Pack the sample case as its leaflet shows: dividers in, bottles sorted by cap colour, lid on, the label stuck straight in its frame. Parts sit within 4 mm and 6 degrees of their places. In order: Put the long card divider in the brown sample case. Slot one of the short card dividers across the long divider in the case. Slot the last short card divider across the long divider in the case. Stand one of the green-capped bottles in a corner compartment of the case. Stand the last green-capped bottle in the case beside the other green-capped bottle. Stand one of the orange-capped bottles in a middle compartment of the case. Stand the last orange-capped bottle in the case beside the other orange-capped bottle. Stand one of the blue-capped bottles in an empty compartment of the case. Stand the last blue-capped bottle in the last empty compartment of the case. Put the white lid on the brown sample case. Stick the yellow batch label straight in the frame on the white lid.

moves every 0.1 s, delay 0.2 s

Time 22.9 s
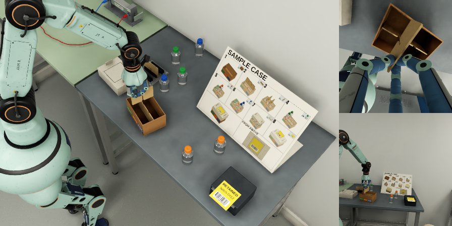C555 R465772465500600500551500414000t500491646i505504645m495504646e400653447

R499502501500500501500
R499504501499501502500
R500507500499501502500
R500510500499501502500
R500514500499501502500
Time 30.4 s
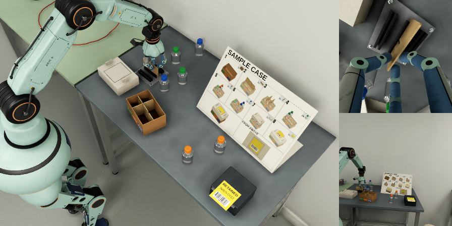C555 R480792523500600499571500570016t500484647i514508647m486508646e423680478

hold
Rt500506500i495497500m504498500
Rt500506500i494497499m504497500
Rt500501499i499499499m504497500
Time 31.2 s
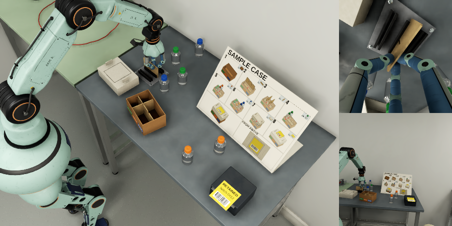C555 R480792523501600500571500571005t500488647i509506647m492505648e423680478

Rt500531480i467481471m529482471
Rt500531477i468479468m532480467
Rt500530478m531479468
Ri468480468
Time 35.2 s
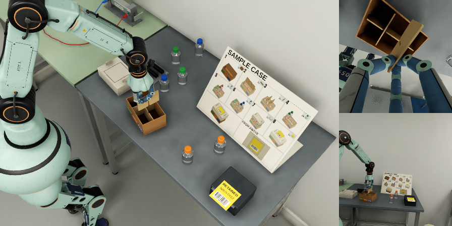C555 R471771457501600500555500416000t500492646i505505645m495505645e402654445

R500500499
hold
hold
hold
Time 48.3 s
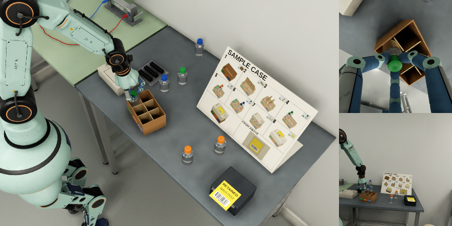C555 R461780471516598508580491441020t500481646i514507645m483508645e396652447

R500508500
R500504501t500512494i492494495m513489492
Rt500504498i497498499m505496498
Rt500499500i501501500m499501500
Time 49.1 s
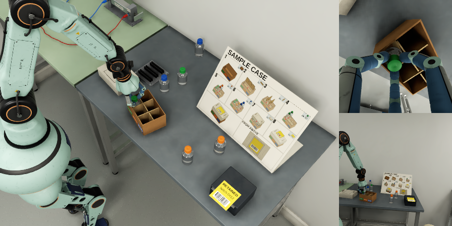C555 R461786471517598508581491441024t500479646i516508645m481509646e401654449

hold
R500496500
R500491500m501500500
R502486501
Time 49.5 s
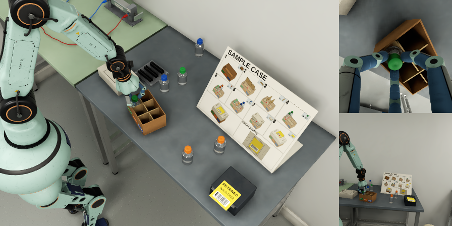C555 R461786471517598508581491441027t500477646i518509645m480510645e401654449

R505483504501499499500t500496500i505503500m496503500
R512483510501499498500t500495500i506504501
R519486515501499497500t500495501i506504502m495504501
R527491522502498496500i504503502
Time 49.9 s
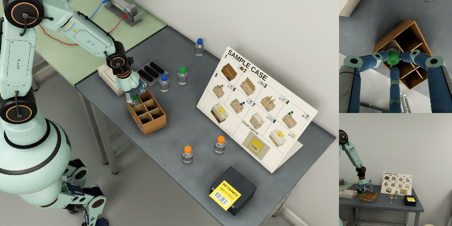C555 R462781472517598508581491442028t500477646i518509644m480510645e398653448

R533497526502497495500
R537500529503497495500t500499500
R537501530503497494500i501501500
R537501530503497494500m500501500
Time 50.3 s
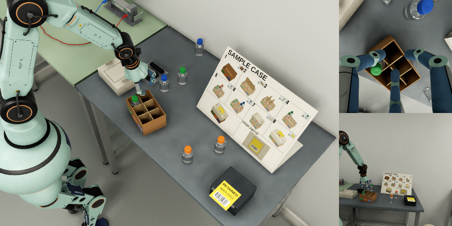C555 R475777482523597511582487444040t500472647i524513647m475514646e404656452

R537501530503497494500
R537501530504497494500
R537501529504497493500
R533501526503497494500
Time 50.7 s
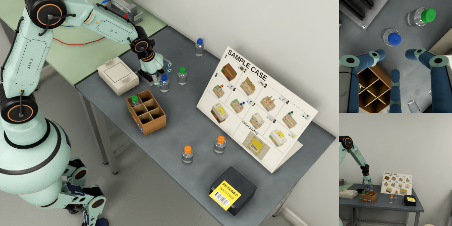C555 R490777494529594516583483447041t500471647i525514647m475514646e411661456

R527500522503498495500
R520500516502498496500
R513500510
R506500505
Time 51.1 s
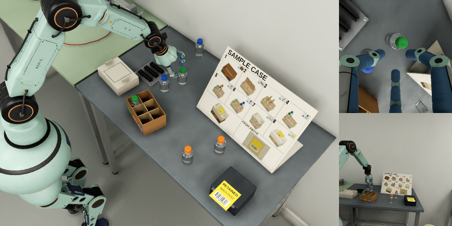C555 R505778507536591522584479450041t500471647i525514646m475514646e420669462

R501500501501500499500
hold
hold
R501501501
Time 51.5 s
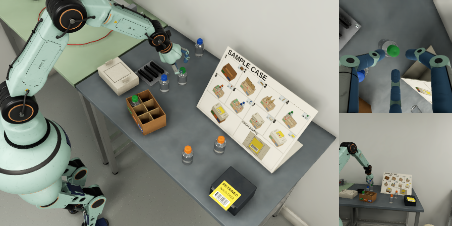C555 R507778509537590523584478450041t500471647i525514646m475514646e421669463

R502502502
R503504503
R504505503
R505508504
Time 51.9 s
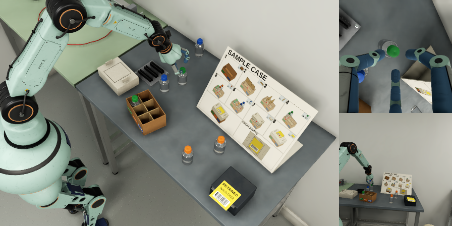C555 R508778509537590523584478450041t500471647i525514646m475514646e422670463

R506510504
R505511504
R503513503
R501513501
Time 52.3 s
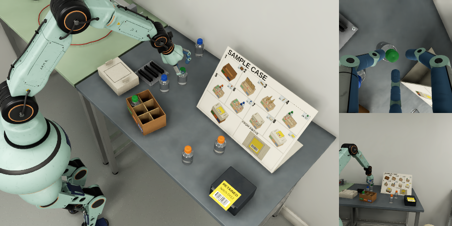C555 R510781511537590523584478450041t500471647i525514646m475514646e424673464

R501512500
R500509500
R500506500
hold
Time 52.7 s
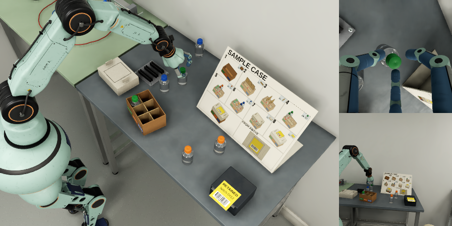C555 R511787512537590523584478450041t500471647i525514646m475514646e426676466

hold
Rt500506500i495497500m505497500
Rt500512500i490494500m510494500
Rt500512500i490494500m510494500
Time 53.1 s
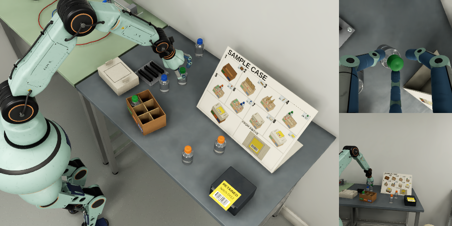C555 R511788512537590523584478450041t500471647i525514646m475514646e427676466

Rt500503499i496498499m504498499
Rt500504497i493496496m506496496
Rt500505496i493496495m507495495
Rt500510497i490494496m510493496
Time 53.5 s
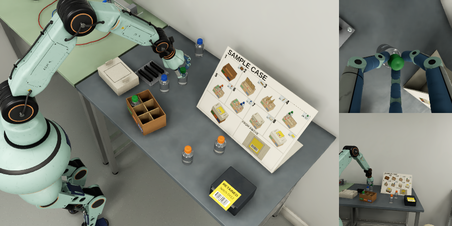C555 R511788512537590523584478450025t500480647i518510647m482511647e427676466

Rt500511497i490494496
Ri489494496m510492496
Rt500511495i487492494m511491494
Rt500512495i486491493m512490493
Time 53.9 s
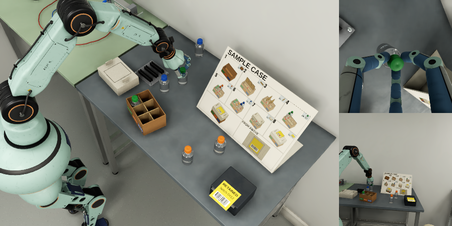C555 R511788512537590523584478450022t500481646i516509646m484511646e427676466

Rt500513494i486491492m513489492
R500497500i485490491m514488492
R500493499t500514493i484490490m515488491
R499487494500500501500t500515493i484490491m516487491
R497483486499501502500t500516492m518487489
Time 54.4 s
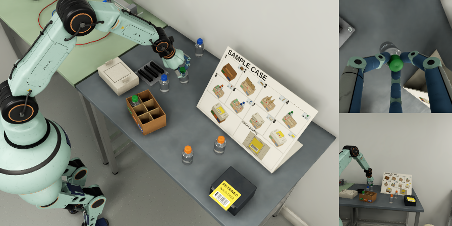C555 R511787512537590523584478450020t500481646i514508645m484510646e427676466

R496480476499502502500
R494479468498502503500t500518491i483490490m520486488
R492480461497502504500
R488482458497503505500
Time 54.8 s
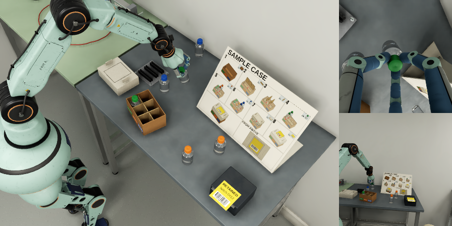C555 R509780504535591521583479449020t500481646i514508645m484510646e424672462

R482483464497503506500
R475482472497503506500
R467482483497503506500m520485488
R459483491497502506500
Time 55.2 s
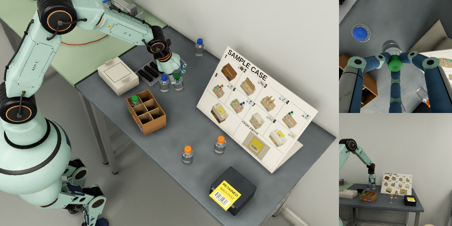C555 R503772487529594516583484446019t500482646i514508645m484510646e417664454

R455486494497502506500
R456489494497503505500
R462495492498503505500m519484487
R468499491498502505500
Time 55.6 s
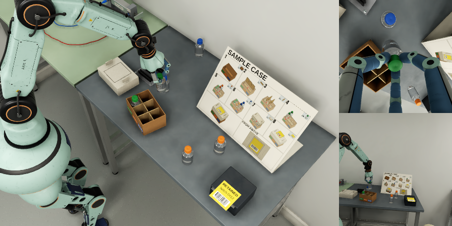C555 R485765482522597511582488444019t500482646i514508645m484509646e405656450

R478503491498501504500
R487504493499501502500
R494503496
R498501499500500501500
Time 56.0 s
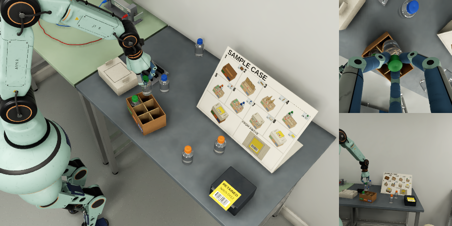C555 R472765478517598508581491442019t500481646i514508645m484509646e396652447

hold
Ri484490491
hold
R500502500
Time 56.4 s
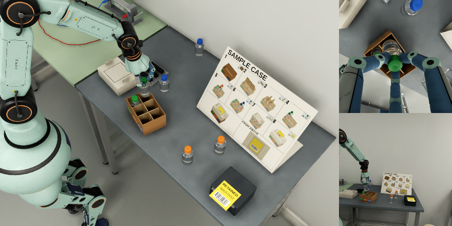C555 R472766477516598508581491441019t500481646i514508645m484509646e396652447

R501505499499500500500
R501510499499500501500
R500514500
R500520500i485489491m519483487
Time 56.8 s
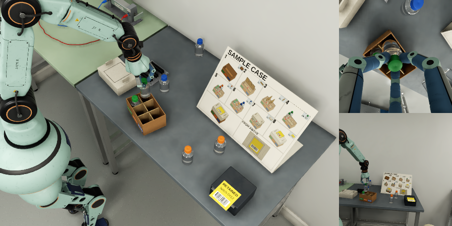C555 R472768477516598507581491442019t500481646i514508645m484509646e397653448

R500524500
R500526500
R500526500
R500522500
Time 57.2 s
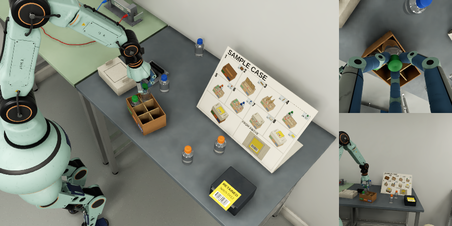C555 R472776477515599507581492442019t500481646i514507645m484509646e402655450

R500516500
R500510500
R500505500t499514493i489492494m515488490
R500502500t500505498i496497498m505495497
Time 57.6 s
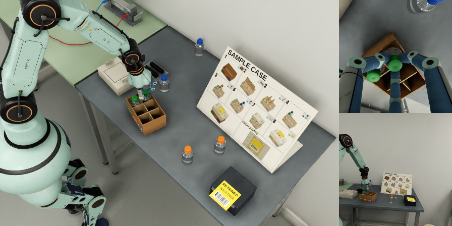C555 R472785477515599507581492442019t500481646i514507645m483509646e408658452

Rt500499500i501501500m499500500
Rt500497500i503502500m497502500
Rt500496500i504502500m496502500
hold
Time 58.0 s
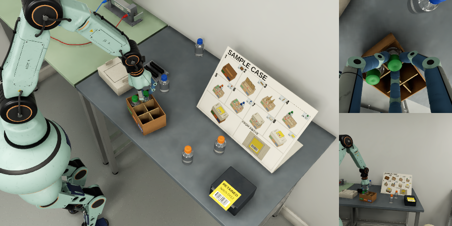C555 R472786477516599507581492442023t500479647i515508646m482509647e409658453

R499500500499500500500i502501500m498501500
Ri502502500m499501500
R500500500i502502501
Ri502502501m500501500
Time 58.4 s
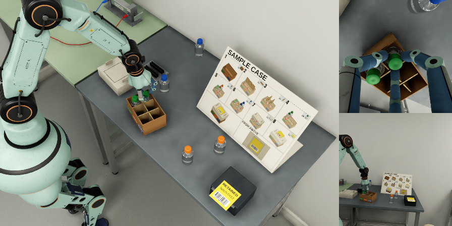C555 R472786477516599507581491442030t500476647i518510646m479511646e408658453

hold
Ri501501500
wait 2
R500496500
R500491499
R503485497501501500500
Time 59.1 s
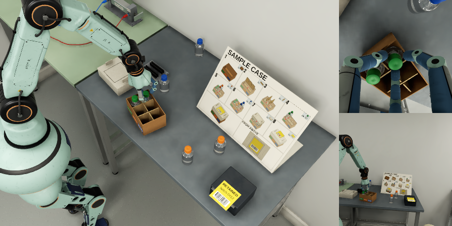C555 R472786477515599506581491442032t500476647i521512646m479512647e408658453

R507482495501502499500t500495500i504502500m496503500
R514483489500503498500
R522486482500505498500i504502500
R530492475501507497500m498501500
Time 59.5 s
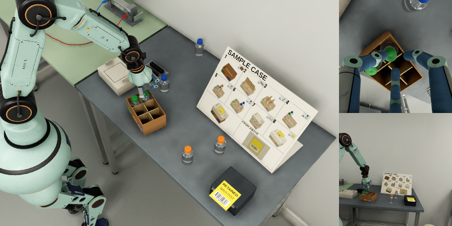C555 R475779475517598507579490439038t500472647i523513646m477514647e405656450

R537497470502508496500
R539500468501508495500
R540501467501509495500
R540501468501509495500
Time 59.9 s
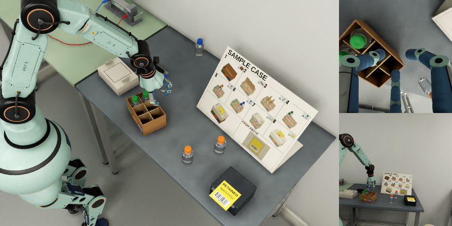C555 R488776464522597507572489432042t500471647i525514646m475515647e409657448

R540501468500509494500
R540501468500509494500
R540500468501509495500
R540500468500509495500
